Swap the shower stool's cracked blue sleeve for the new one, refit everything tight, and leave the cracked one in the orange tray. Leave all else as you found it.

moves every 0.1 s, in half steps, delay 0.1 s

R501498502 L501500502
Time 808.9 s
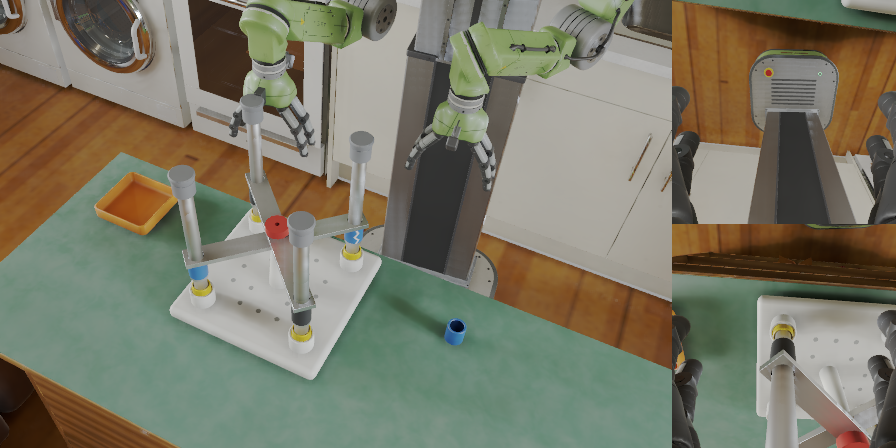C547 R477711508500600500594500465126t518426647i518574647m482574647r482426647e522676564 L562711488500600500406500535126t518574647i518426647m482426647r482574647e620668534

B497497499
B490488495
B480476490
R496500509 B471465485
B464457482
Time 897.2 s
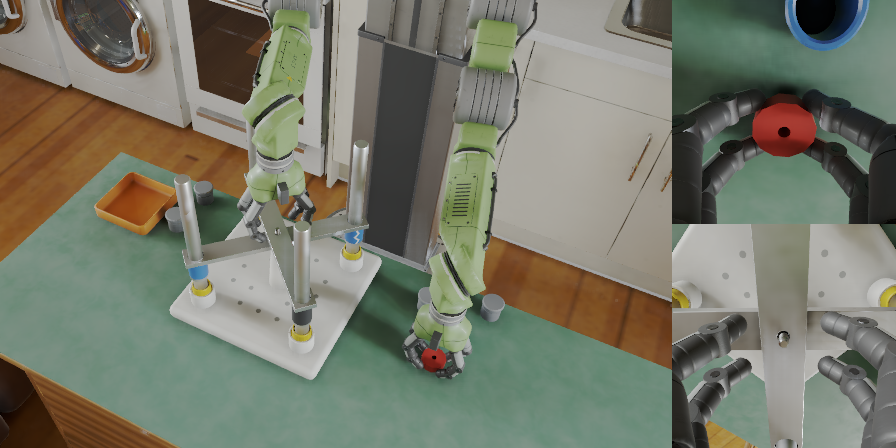C547 R483720457500600500594500533049t518468646i518533647m482533647r482467647e488654534 L554763416500600500590500457025t519520646i518479646m482480645r482520645e569668486

R500514503t500505500i500494500m500495500r500505500 L499492506t500503500i500498500m500497500r500502500
R501508504t500505500i500494500m500495500r500505500 L501488504t500508500i500493500m500492500r500508500
R498502504500500500500t500505500i500494500m500495500r500505500 L501482504t500513501i500487501m500486501r500514501
Rt500504500i500494500m500495500r500505500 L500476503t500512501i500488501m500487501r500513501
R498502504t500499500i500499500m500495500r500505500 L498472504t500508500r500509501
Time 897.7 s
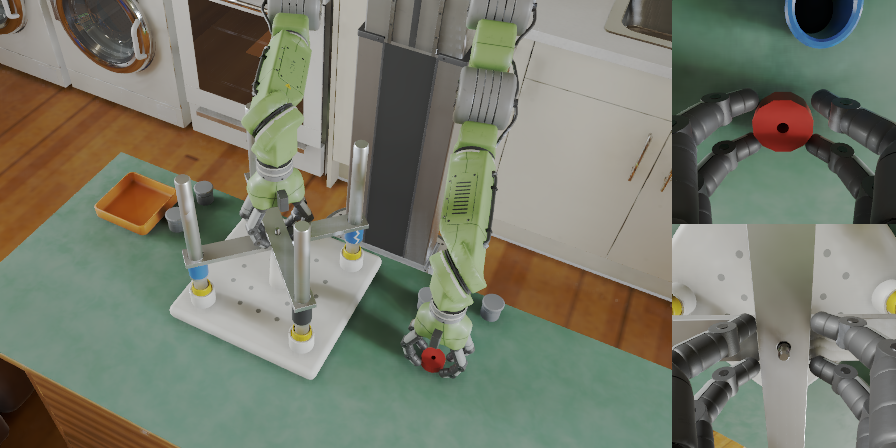C547 R483724457500600500594500533036t518474647i518526647m482527647r482473647e488654534 L554761416500600500590500457040t519529646i518472646m482473646r482527646e569669487

Rt500505499i500491498m500492498r500507498 L500468503i500496500m500495500
Rt500512496i500481494m500483494r500517494 L499470506r500502500
Rt500520493i500472489m500474490r500526490 L500476503
Rm500474490r500526490
R500500503 L500494503
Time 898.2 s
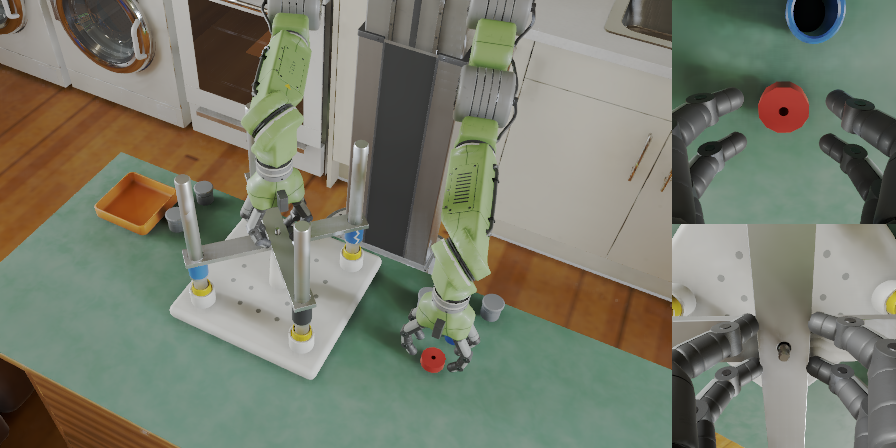C547 R482724457500600500594500533032t518476646i518524646m482524646r482476646e488654534 L554755417500600500590500457057t519536646i518464647m482463646r482536647e569670490

hold
R500496503
R500482503
R500468503
R500460503
R501464504
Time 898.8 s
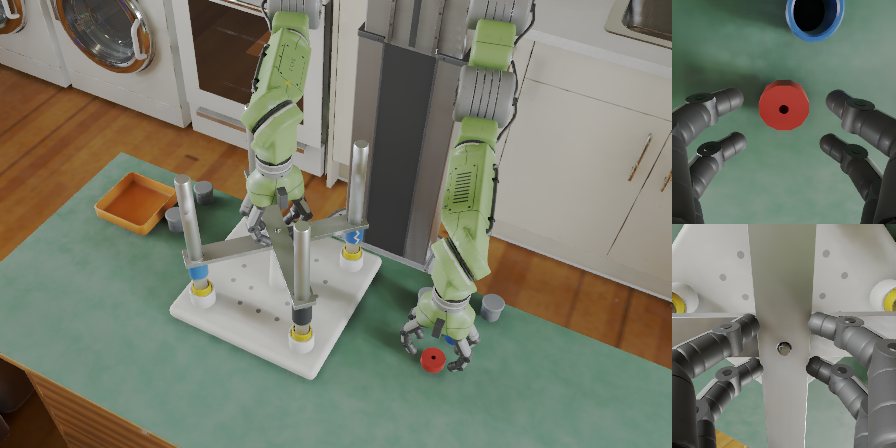C547 R482721457500600500594500533032t518476646i518524646m482524646r482476646e488654534 L554754417500600500590500457057t519537646i518463647m482463646r482537647e570670490

R500476503
hold
hold
R500496503
R500490503
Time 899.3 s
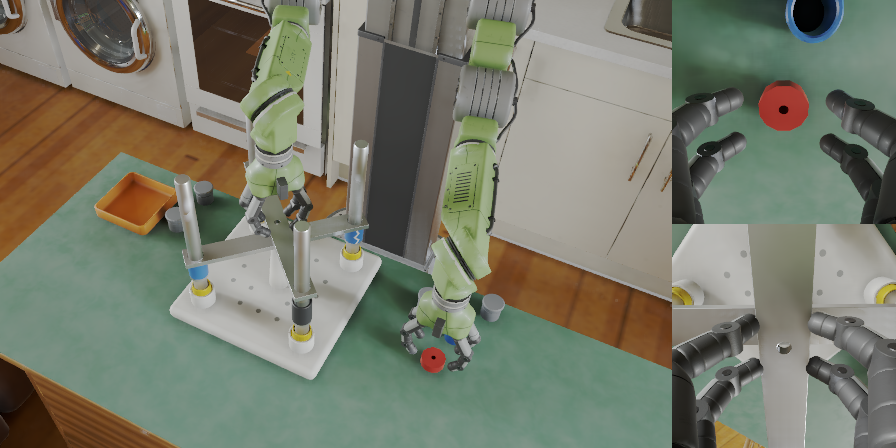C547 R482717457500600500594500533032t518476646i518524646m482524646r482476646e488652534 L554754417500600500590500457057t519537646i518463647m482463646r482537647e570670490

R501474504
R498450504 L496492505499502498500
R498418504 L486482511499506498500
R498394504 L471466519500512500500
R500382503 L453444530500518500500
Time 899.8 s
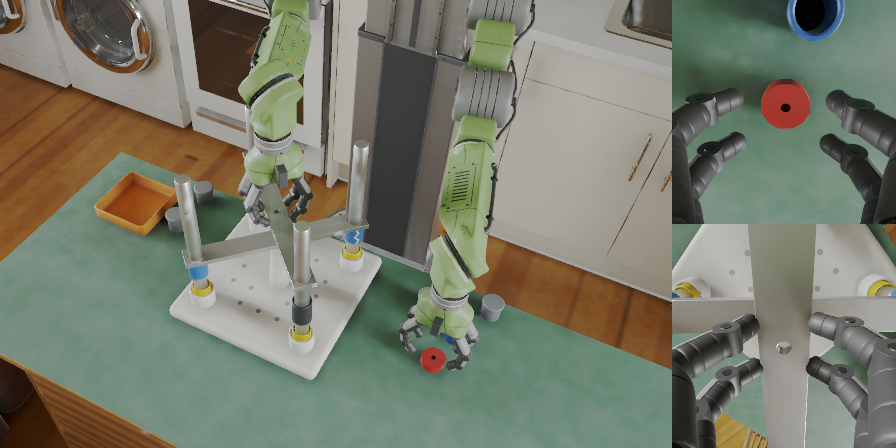C547 R482708457500600500594500533032t518476646i518524646m482524646r482476646e488648535 L553753417500600500589500455057t519537646i518463647m482463646r482537647e569671491

R500380503 L437428539500524500500
R500382503e499448481 L428422543500528500500
R497396502e497454480 L424424546500528500500
R492426496500502500500 L420426546502528499500
R476456488500506500500 L418430548502528499500
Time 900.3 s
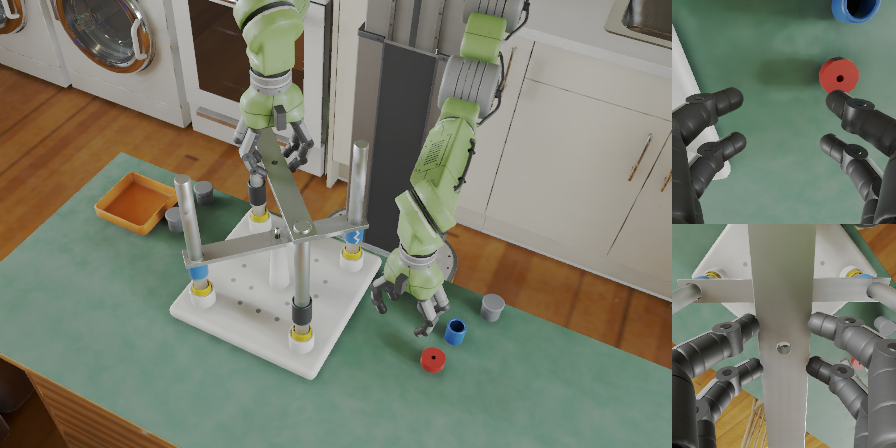C547 R482679457500600500594500533032t518476646i518524646m482524646r482476646e488635532 L538736426500600499578499438057t519537646i518463647m482463646r482537647e564672499

R447480475503516500500e473486460 L417436549503528500500
R418484466500522500500e459486451 L415442550501526502500e467474512
R396486470500526500500 L411446551501526502500
R388484483498528501500 L408452553502526499500
R385484505498528501500 L407458556502528499500
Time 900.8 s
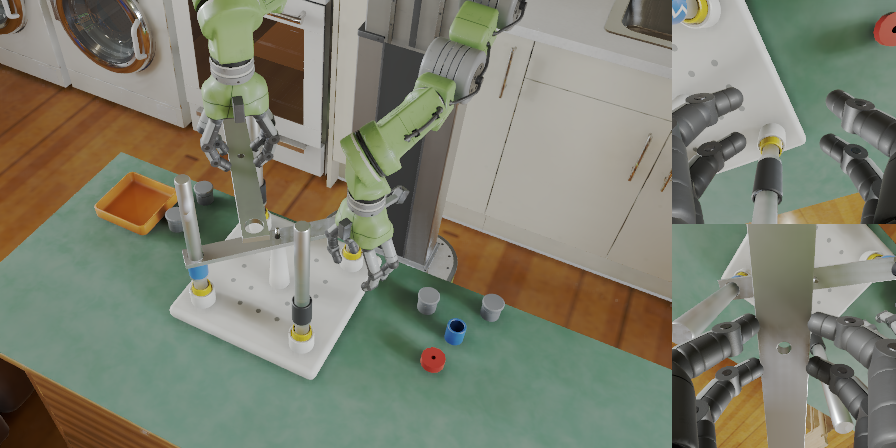C547 R467672450500600501598499520032t518476646i518524646m482524646r482476646e480629524 L516720438500600499561499421057t519537646i518463647m482463646r482537647e556667504

R389490527498526501500 L405466557500528500500
R398506547500526500500 L405476560501526502500
R411528561500526500500 L407490559501524502500
R427554566498526501500e472544543 L415506550501524502500
R445574563500526503500 L432522540501520502500
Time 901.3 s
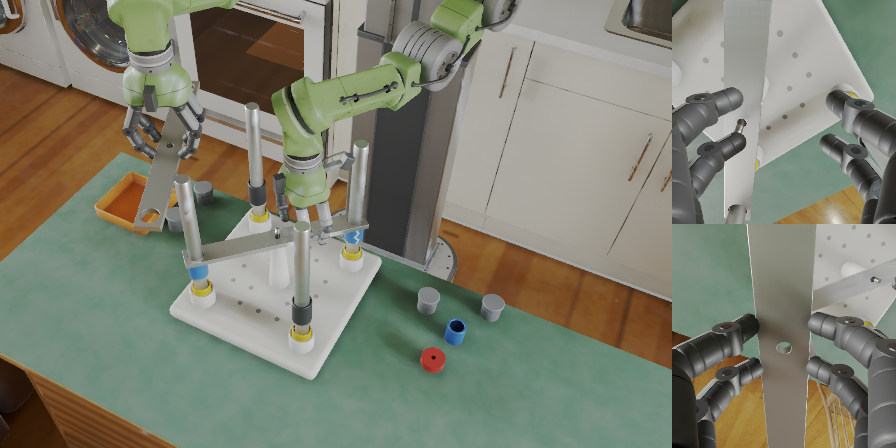C547 R440673457501600501600499496032t518476646i518524646m482524646r482476646e468630526 L492713452501600500541499409057t519537646i518463647m482463646r482537647e545662507

R464590556501526502500 L463530524501512502500
R474598546501524502500 L487528509498506501500
R484606539503524500500 L501518502
R489608533500524500500
R493610528500524500500
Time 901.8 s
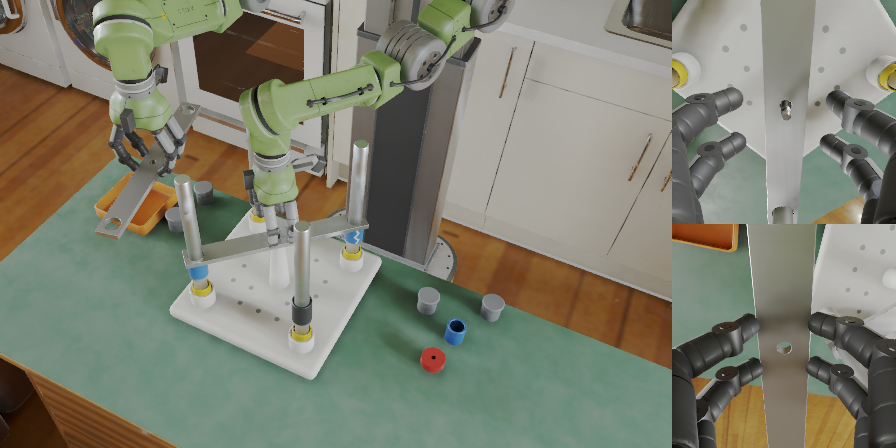C547 R429697470500600501596500474032t518476646i518524646m482524646r482476646e465648537 L482720457501600499531499405057t519537646i518463647m482463646r482537647e540663509

R493612525500524500500 L504498502
R496610518498522501500
R498614514498522501500
R500614510500522500500
R500612507500522500500
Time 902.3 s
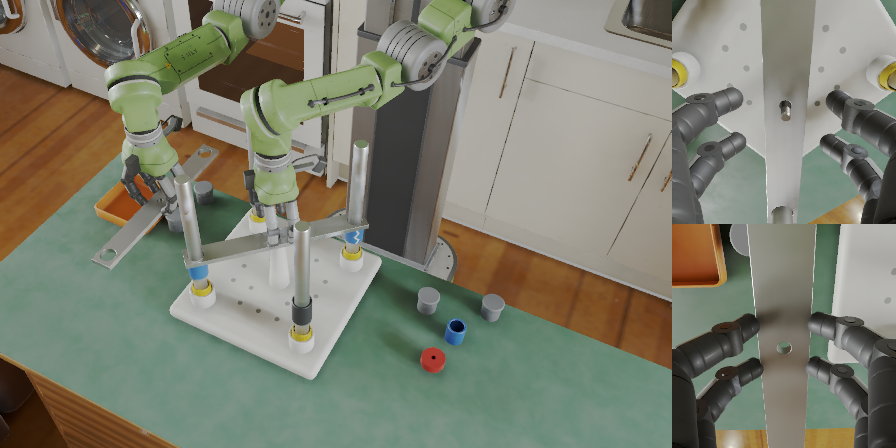C547 R427730476501600501588500452032t518476646i518524646m482524646r482476646e465666542 L482720457500600499531499405057t519537646i518463647m482463646r482537647e540664509

R502612506498522501500
R502608503498518501500
R504594502498510501500
R503574500
R503552500e487482475
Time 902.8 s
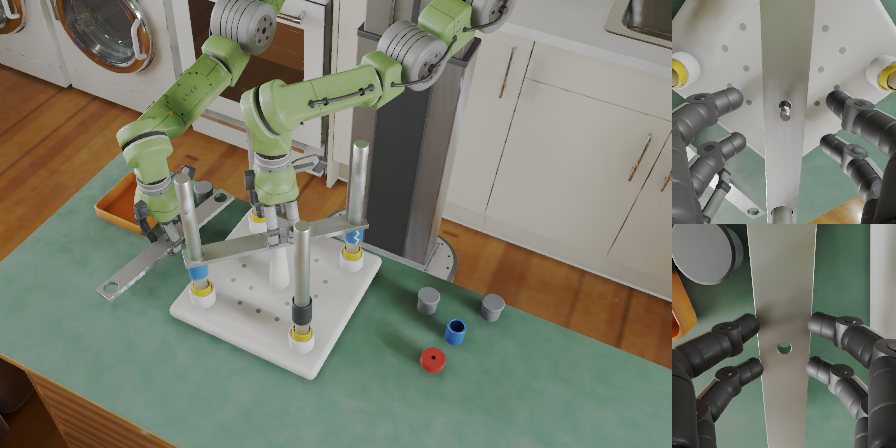C547 R427755476502600502580500440032t518476646i518524646m482524646r482476646e464670539 L482720457500600499531499405057t519537646i518463647m482463646r482537647e540664509

R502530499
R503510500
hold
hold
R502498503
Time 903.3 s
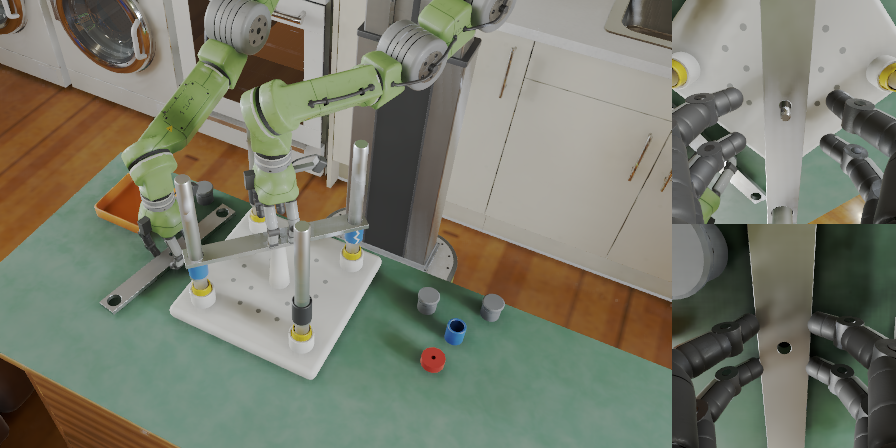C547 R427764476501600501580500440032t518476646i518524646m482524646r482476646e462668536 L482720457500600499531499405057t519537646i518463647m482463646r482537647e540663509

hold
L504500499
L506500498
hold
hold
hold
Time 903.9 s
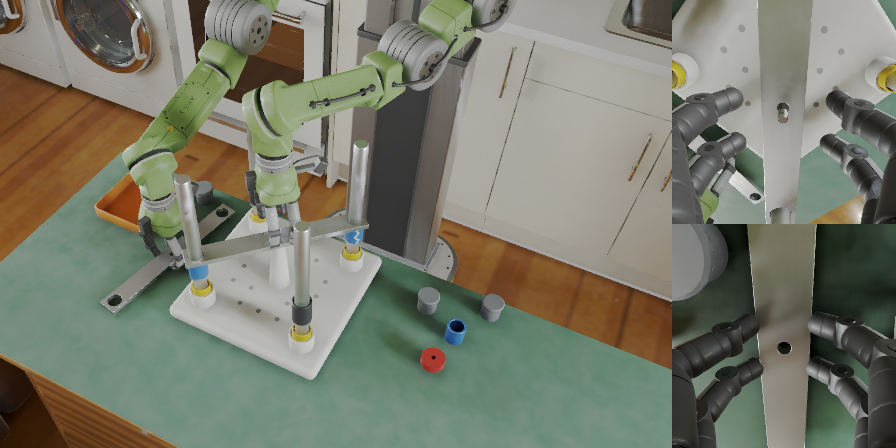C547 R427764476501600501580500441032t518476646i518524646m482524646r482476646e462667536 L483720457500600499531499405057t519537646i518463647m482463646r482537647e540664508

Rt500512496i500482494m500483494r500517495 L501512502501500502500t500496500i500504500m500504500r500496500
R502496503t500503499i500496499m500496499r500504499 L501526502501498502500t500495500i500505500m500505500r500495500
Rt500499500i500501500m500501500r500499500 L503532500i500505500r500495500
R502494503t500499500i500501500m500501500r500499500 L503526500t500495500i500505500m500505500r500495500
R504492502t500498500i500501500m500501500r500498500 L501516502t500495500i500505500m500504500r500495500
R504490502t500498500i500502500m500502500r500498500 L502510503i500505500m500504500r500495500
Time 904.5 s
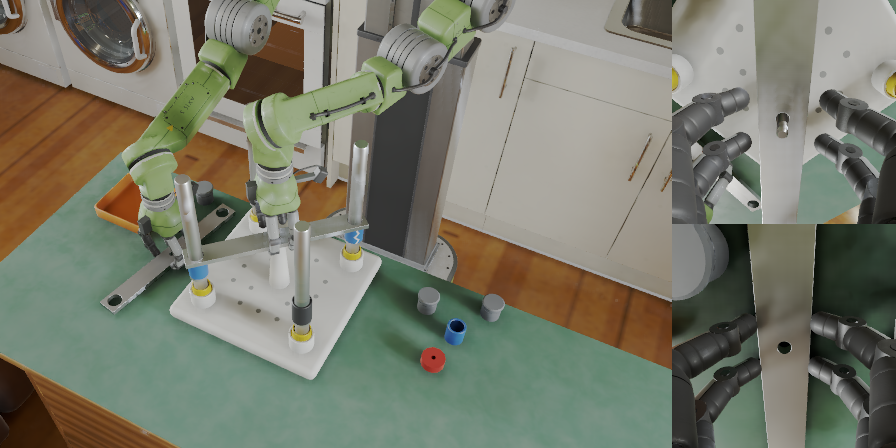C547 R427763476501600501580500441036t518474646i518526647m482526646r482474646e462668536 L482726457500600500532500405047t519531646i518468647m482468646r482532647e540665508

R504484502t500493500i500507500m500507500r500493500 Lt500495500i500505500m500504500r500495500
R502476503t500490500i500510500m500510500r500490500 Lt500495500i500505500m500504500r500495500
R501468502 Li500505500m500504500r500495500
R501466502 L503498500t500501500i500501500m500504500r500495500
R501468502 Lt500499499i500503499m500501500r500498499
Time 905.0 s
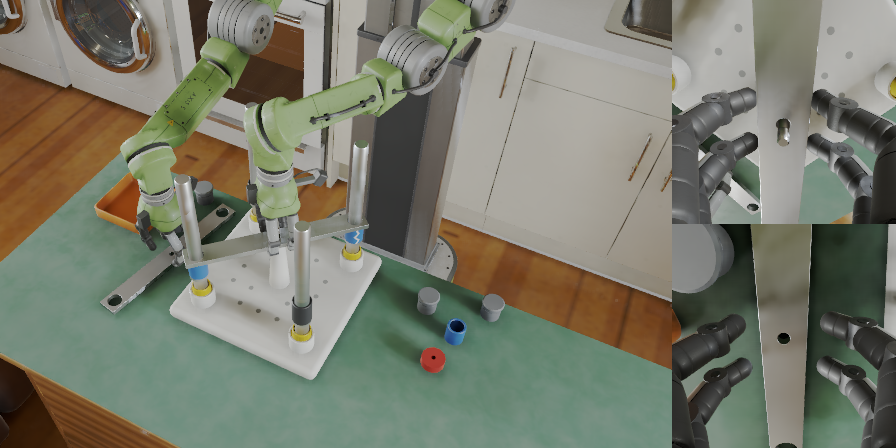C547 R427759476501600501580500441054t518465646i518535647m482535646r482465646e463669538 L482727457500600500532500405035t519525647i518474647m482473646r482525647e541666509

R502472503 Lt500491497i500513496m500510497r500489496
R502482503 Lt500484495i500523492m500521493r500479492
Lt500481494i500528489m500527490r500473489
R504498502 Li500528489
L501494502m500525491
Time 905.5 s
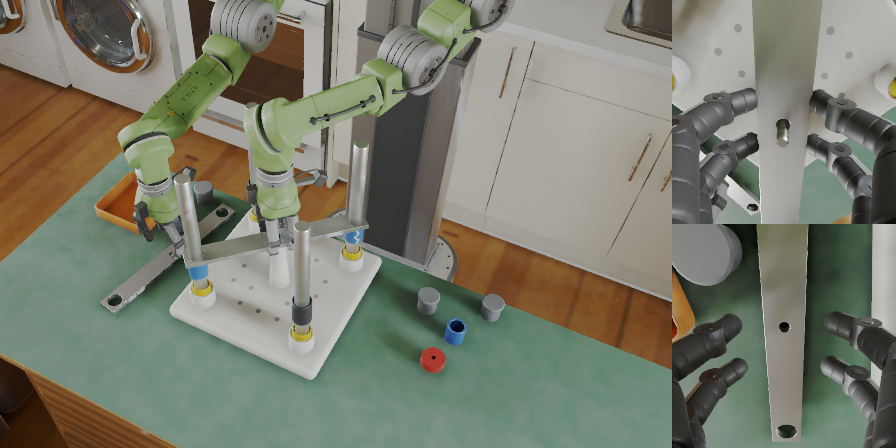C547 R427754476501600501580500441057t518463646i518537647m482536646r482463646e464669540 L482727457500600500532500405032t519524646i518475646m482475646r482523646e541666508

L501482502
L503468500
L504462502
L502464503
L501474502
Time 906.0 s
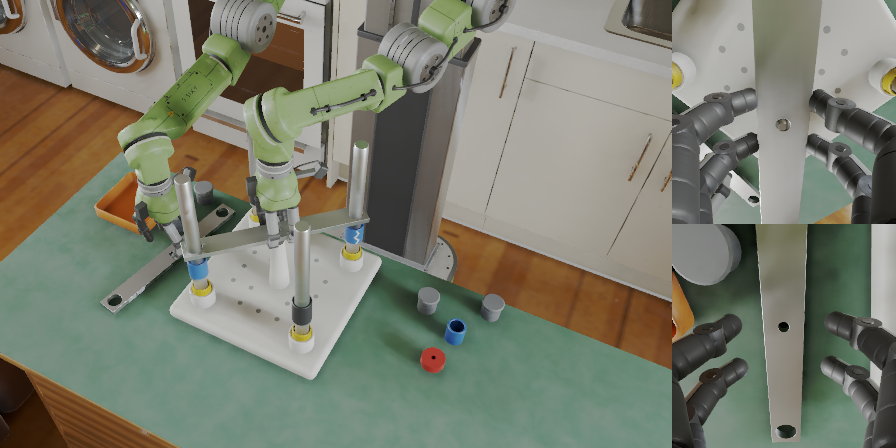C547 R427754476501600501580500441057t518463646i518537647m482536646r482463646e464669540 L482722457500600500532500405032t519523646i518475646m482475646r482523646e541665508

hold
hold
hold
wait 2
R504496502
hold
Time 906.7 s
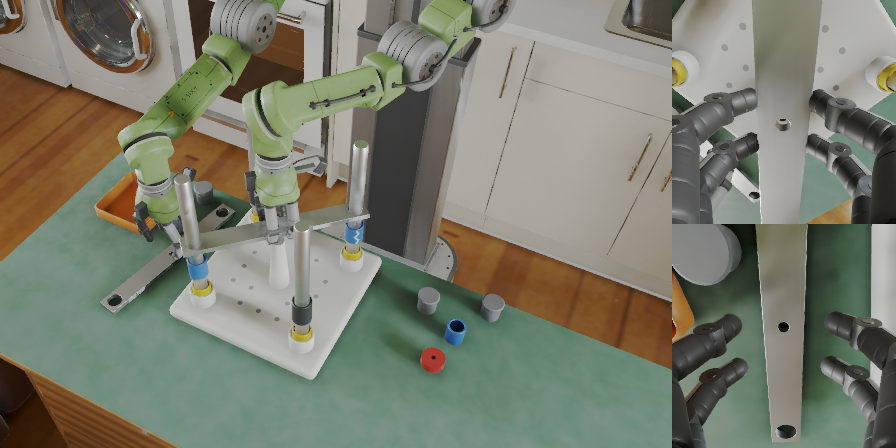C547 R427754476501600501580500441057t518463646i518537647m482536646r482463646e464669540 L482720457500600500532500405032t519523646i518475646m482475646r482523646e540664508

hold
R504498502
hold
L504494502
L504478502
L504456502
L501424502
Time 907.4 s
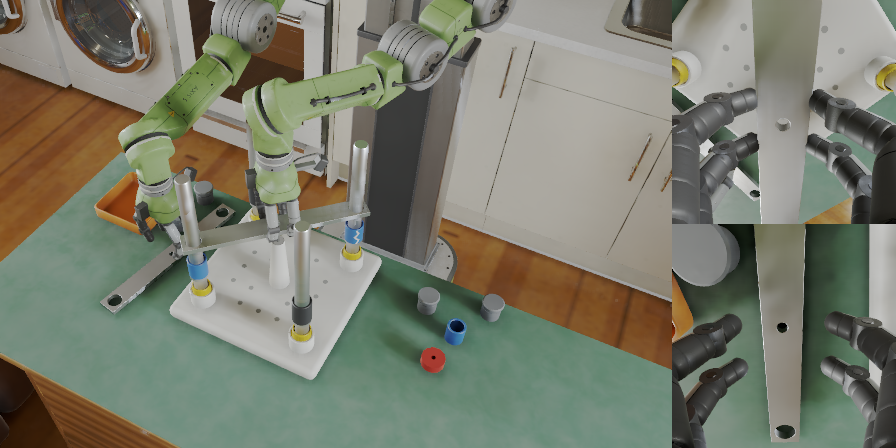C547 R427754476501600501580500441057t518463646i518537647m482536646r482463646e464669540 L482717457500600500532500405032t519523646i518475646m482475646r482523646e540663508

R503494500 L501400502
R508480497500496503500 L501384502
R513462488496492505500 L504382502
R523436478492486506500 L504380502502500499500e488416487
R533414471489480506500 L503384500e492404489
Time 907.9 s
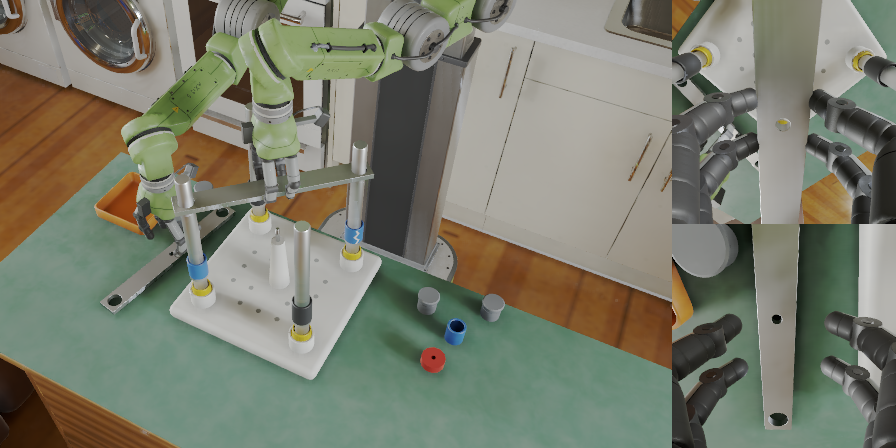C547 R428749474499600499583501444057t518463646i518537647m482536646r482463646e466669541 L482691457499600500532500405032t519523646i518475646m482475646r482523646e539652507

R538400467489476506500 L504404499e496410491
R542398466489476506500 L511428492500496500500e500430490
R543398468489476506500 L530450470500488500500e507452480
R549400472489476506500 L550460443500480500500
R554400475488476504500 L567472426502476499500
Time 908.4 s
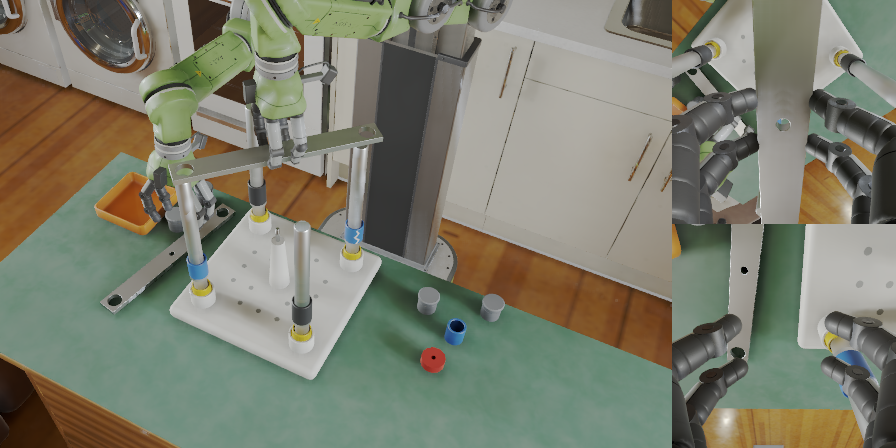C547 R439721465494599487593500464057t518463646i518537647m482536646r482463646e473666544 L487671451500600500539500408032t519523646i518475646m482475646r482523646e540632503

R559404479488478504500 L578482420500476500500
R567406486490478503500 L585492420500474500500
R572412494490478503500 L586504424500474500500
R579420506488478501500 L586520432499474498500
R586430516488478501500 L584538438499474498500
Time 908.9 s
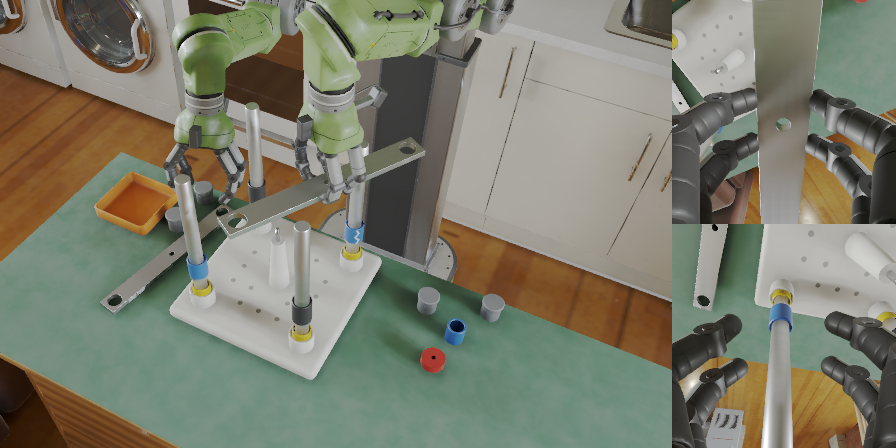C547 R454700461495597477598501481057t518463646i518537647m482536646r482463646e479663546 L506670432500600502557501418032t519523646i518475646m482475646r482523646e546630494

R593444526488478501500 L579558452499474498500
R599462534490478500500 L571574465498474501500
R602482544490478500500 L562590479497474500500
R602500551489480498500e518512531 L550600490499476498500e525568504
R599520554489480498500 L538606502499476498500
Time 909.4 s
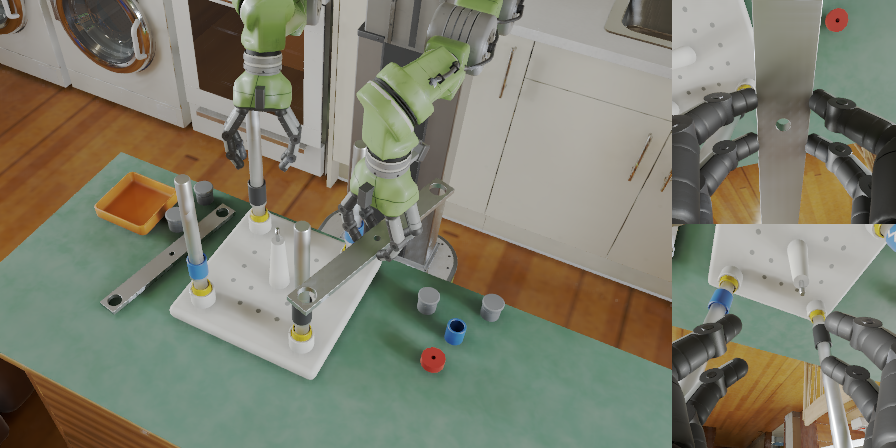C547 R479689468499594466600501500057t518463646i518537647m482536646r482463646e488665557 L524689421500600501575501433032t519523646i518475646m482475646r482523646e555642489

R593536556489480498500 L529608506500476500500
R588552555489478498500 L520608510498476501500
R582562547489478496500 L515612514498476501500
R577576538489480496500 L512614516499474498500
R569584526489480496500 L509614516499476498500
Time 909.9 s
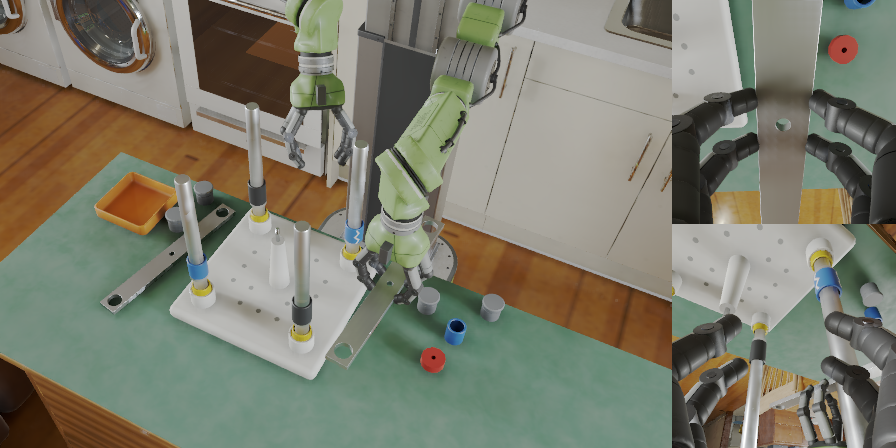C547 R503701480507590457598501518057t518463646i518537647m482536646r482463646e493675576 L531718422500600502587501451032t519523646i518475646m482475646r482523646e560660492

R556592509490480497500 L504610512498476501500
R542594494492482496500 L503612510498476501500t500482493r500475491
R527578483493488498500 L502614509500478500500
R513552481 L499610506500480500500
R503524488 L498598504498488501500
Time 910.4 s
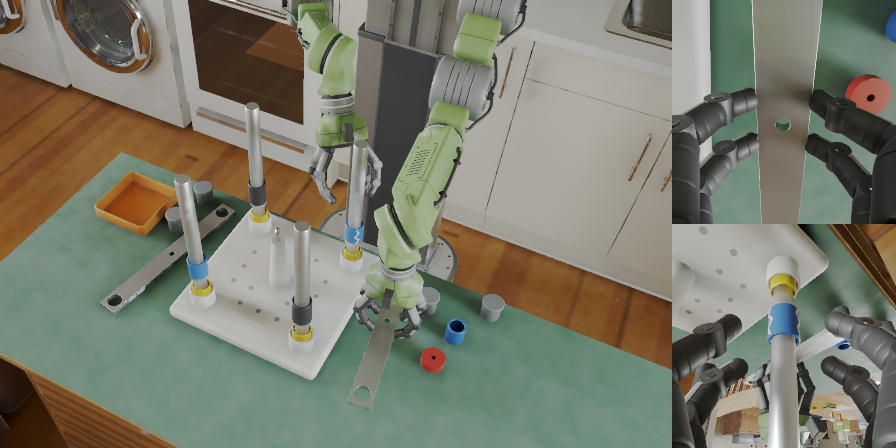C547 R515723479515587453595501532057t518463646i518537647m482536646r482463646e493684584 L532750425500600503596500472032t519523646i518475646m482475646r482523646e560670493

R500506497499500498500 L498580504
L498556504e491482477
L498532504
L498512504
hold
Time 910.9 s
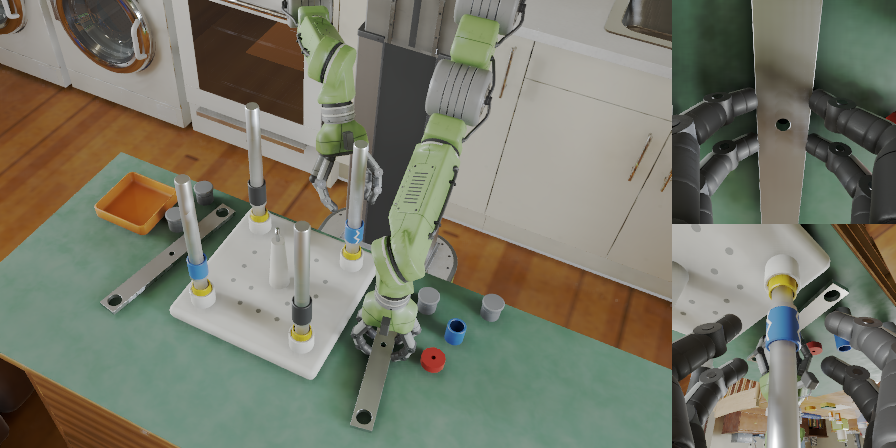C547 R515724479516587453595500532057t518463646i518537647m482536646r482463646e493683584 L532764424500600502597501474032t519523646i518475646m482475646r482523646e559668489

L500500503500500500500
L500500503
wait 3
R498500501
hold
R498500501
hold
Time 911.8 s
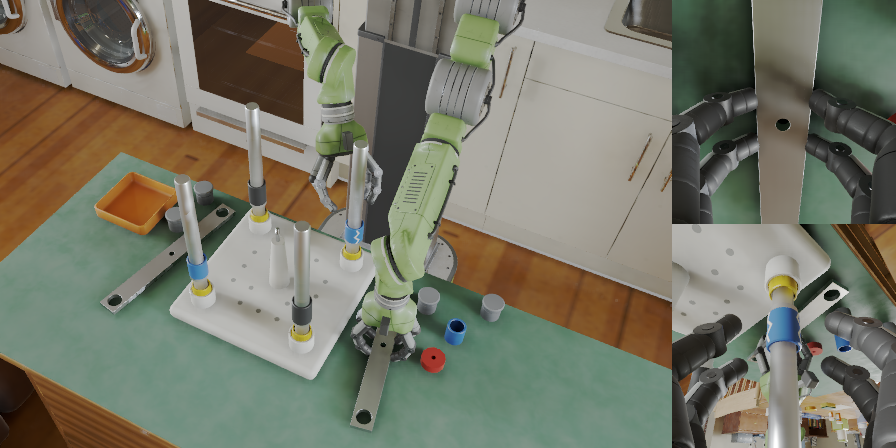C547 R515724479516587453595500532057t518463646i518537647m482536646r482463646e493683584 L532764424500600501597500474032t519523646i518475646m482475646r482523646e558668489

hold
R500508497t500505500i500495500m500495500r500505500 Lt500490497i500514496m500513496r500487496
R503520490 Lt500499500i500501500m500501500r500499500
R505532484t500505500i500495500 L500498503t500501500i500499500m500499500r500501500
R507538480500498500500i500495499m500495499r500505499 Lt500502500i500499500m500499500r500502500
R509534481t500509498i500486497m500487497r500513497 L501496504t500502500i500498500m500499500r500502500
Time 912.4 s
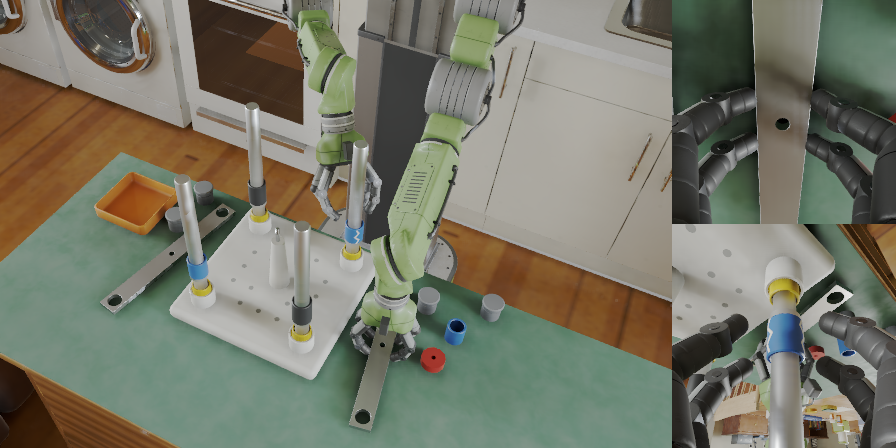C547 R515729476516587453595500532048t518468646i518532647m482532646r482468646e493684582 L532764425500600501597500474036t519525646i518474647m482473646r482525646e558668489

R506526488t500501500i500499500m500499500r500501500 L501492504t500502500i500498500m500498500r500503500
R504512495i500503501m500503501 L501478504t500508500i500491500m500491500r500510500
Rt500496501r500494502 L501464502498498501500t500510500i500490500m500489500r500511500
L508442504493488500500i500492500m500493500
L519426506484476502500
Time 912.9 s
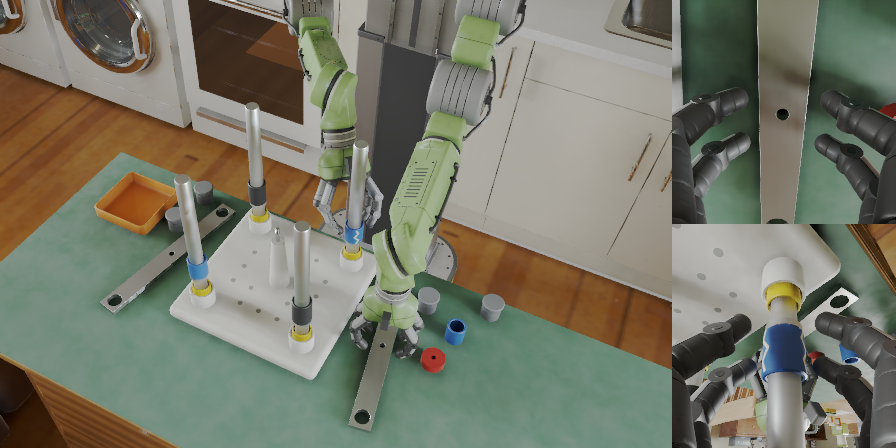C547 R516734473516587453594500533044t518470646i518530647m482530646r482470646e493685579 L532759424499600501597501475053t519534646i518465647m482464646r482534646e559670491

L538418512477464502500
L556420516472456503500
L573432518470450500500
L583448518470450497500
L591474520471450494500
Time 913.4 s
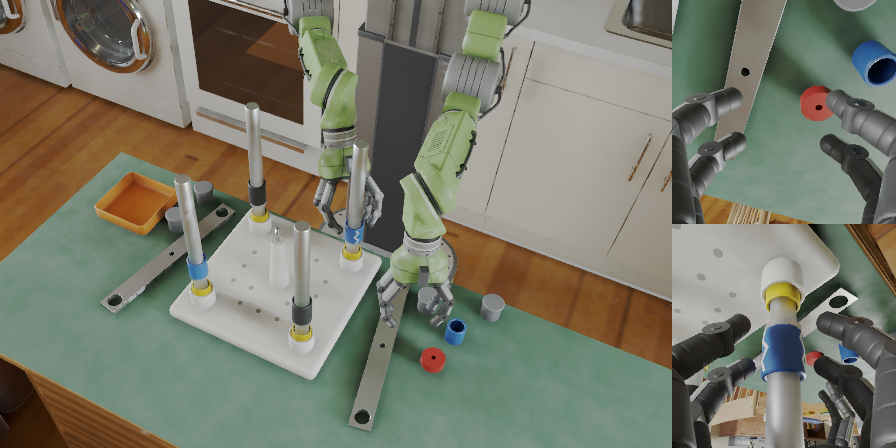C547 R516734473516587453594500533045t518470646i518531647m482531646r482469647e493685579 L545740427502598478599500510057t519536646i518463647m482463646r482537646e569679511

R498500501 L594496520471450491500
L590524521472452489500
L579540519473456487500
L557540517479466488500
L537530513486476491500
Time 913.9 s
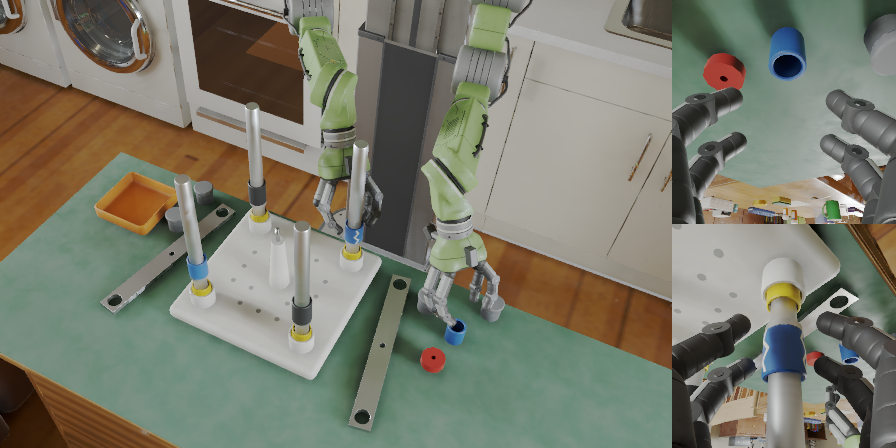C547 R516734473516587453594500533045t518470646i518531647m482531646r482469647e493685579 L567743431522589460587500549057t519536646i518463647m482463646r482537646e576686529

L516516505
L505506504
L500498503500498500500
L500498503
hold
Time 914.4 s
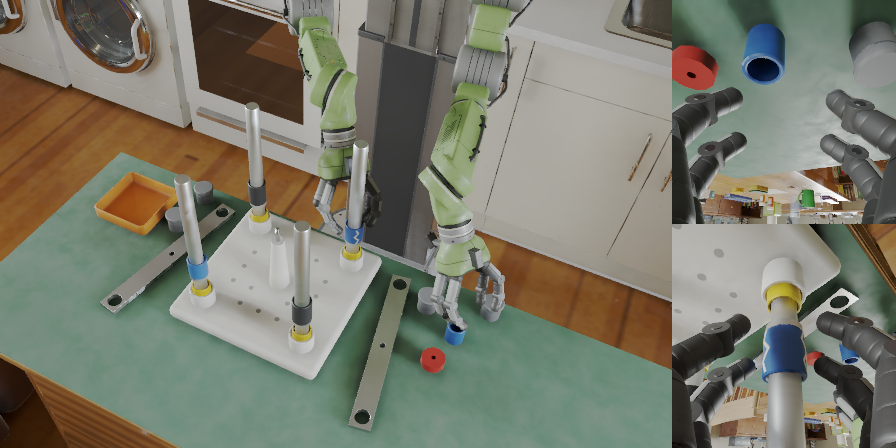C547 R516734473516587453594500533045t518470646i518531647m482531646r482469647e493685579 L571746432527587459583500556057t519536646i518463647m482463646r482537646e577688532

hold
hold
L498498501
L497498502
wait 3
Rm500494500r500507500
hold
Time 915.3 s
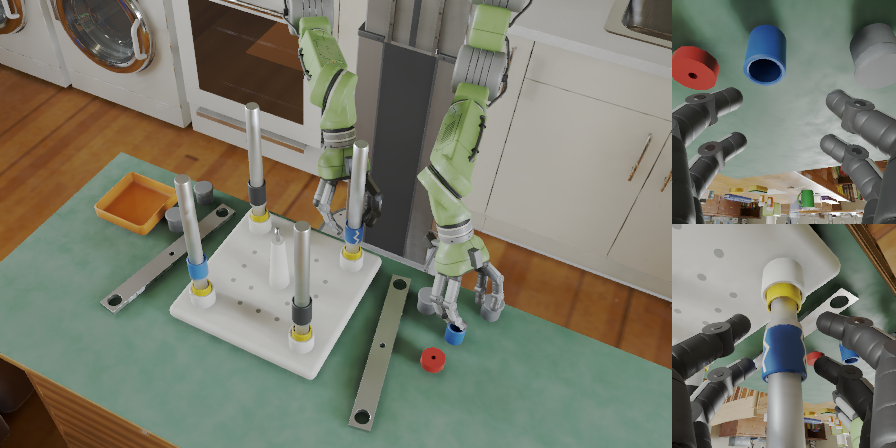C547 R516734473516587453594500533045t518470646i518531647m482531646r482469647e493685579 L570746432528587459583500556057t519536646i518463647m482463646r482537646e577688531

Rm500494500r500507500
Rm500496500
hold
Rm500496500r500503500
Rm500495500r500504499
Rm500494500r500505499
Rm500493499r500506498
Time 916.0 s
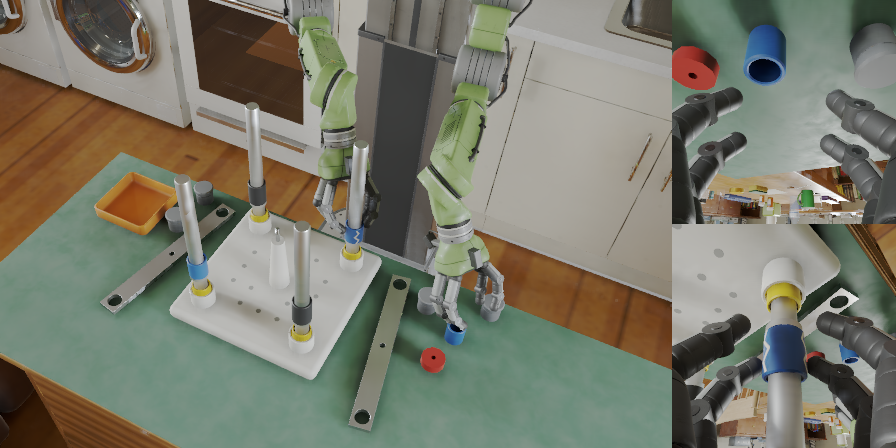C547 R516734473516587453594500533045t518470646i518531647m482524647r482476647e493685579 L570746432527587459583500556057t519536646i518463647m482463646r482537646e577688531

Rm500493499r500507498
Rm500492498r500508498
hold
R500496503
R500482503
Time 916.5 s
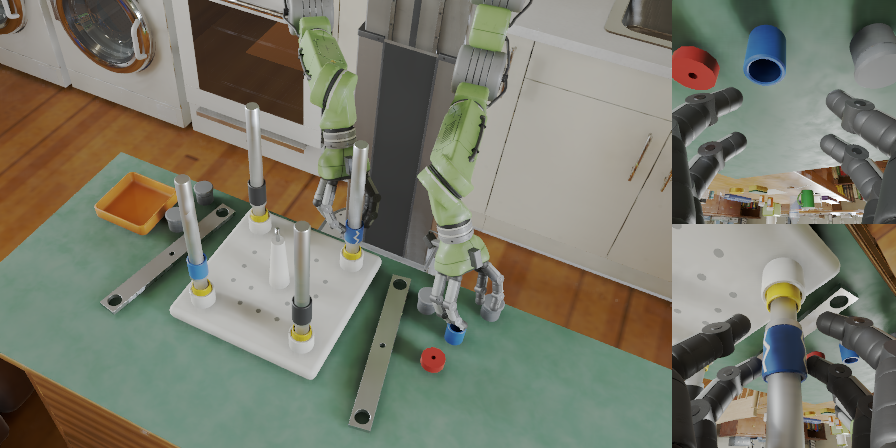C547 R516734473516587453594500533045t518470646i518531647m482523647r482476647e493685579 L570746432527587459583500556057t519536646i518463647m482463646r482537646e577688531

R501460502
R500428500
R500400500
R500388503
R501384502
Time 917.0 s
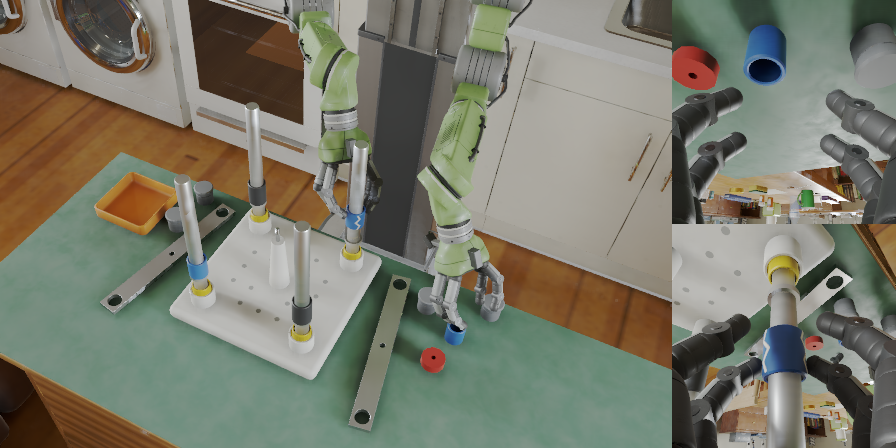C547 R516718473516586453595500533045t518470646i518531647m482523647r482476647e494682576 L570746432528587459583500556057t519536646i518463647m482463646r482537646e577688531

R501384502500500500500
R500382500
R498384501
R500382500 L497498502
R501388502 L484496502
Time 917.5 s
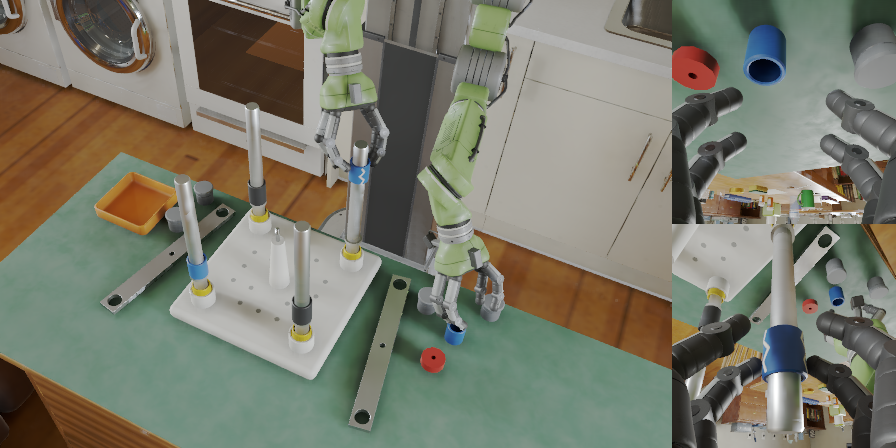C547 R516691473516586452595500533045t518470646i518531647m482523647r482476647e495675570 L570746432528587459583500556057t519536646i518463647m482463646r482537646e577688531

R498398501 L466494505
R481424494500508500500 L450496517
R461450484500514500500 L447502532
R432476475500522500500e487478479 L464512546
R409496470500528500500 L486518548
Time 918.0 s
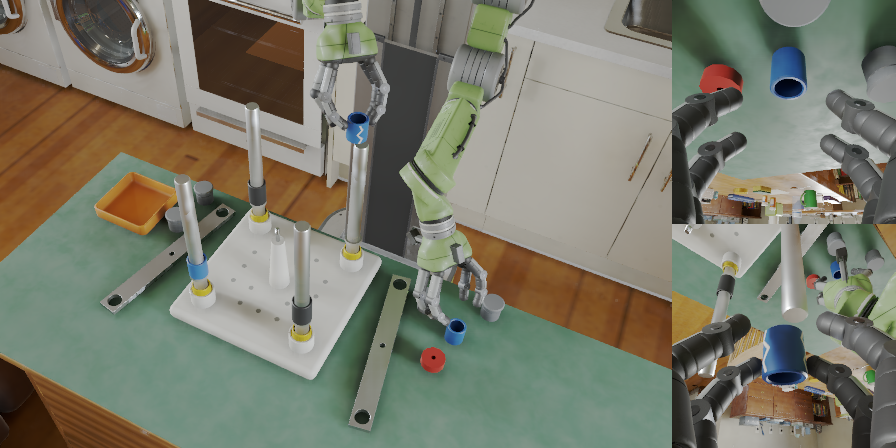C547 R513669471514586452596500528045t518470646i518531647m482523647r482476647e496665560 L562746435528587459583500556057t519536646i518463647m482463646r482537646e575687532

R397514471500532500500 L500524530
R395524475500532500500 L505524506
R394532481498532501500 L506516495
R395538488498532501500
R398542496498532501500
